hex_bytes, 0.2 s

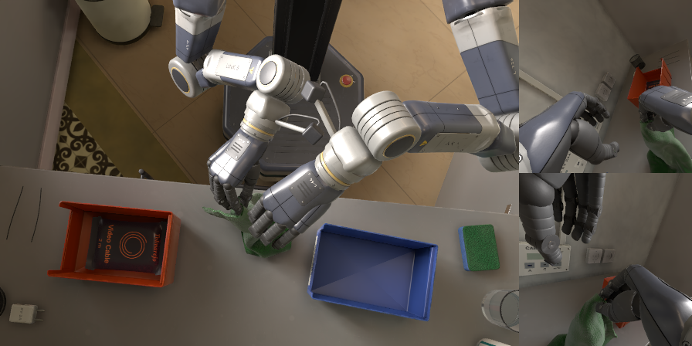R -40 870 105, 0 80 -60, -75 -40 -53, 0, tips 16 38 126, 22 53 126, 3 50 127, -12 47 122, -28 49 110. L 22 765 80, -17 96 -21, 80 26 54, 44, tips 15 -17 124, 21 -76 126, 4 -77 125, -12 -77 122, -27 -79 109. Camera 1067, 0 98 19, 100 0 0

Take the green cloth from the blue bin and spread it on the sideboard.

81A88A7C58C08256BFFFF8008008008008008008008008008008008008008008007179217C780F86B759898800800800800800800800800800800800800800800800
